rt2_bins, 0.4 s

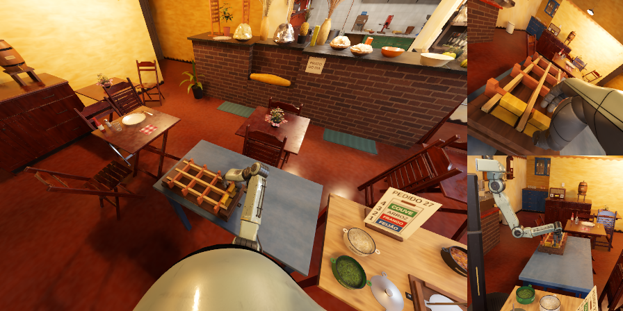R 612 -59 92, 2 9 -100, 61 79 8, 55, tips 19 19 149, 31 93 150, 8 94 149, -14 49 79. Base. Head -7 46. Camera 110 -10 887, 69 -8 -72, -12 -99 0

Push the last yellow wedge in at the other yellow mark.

0 119 129 169 126 115 128 133 128 128 128 128 128 128 128 128 128 128 128 128 128 128 128 128 128
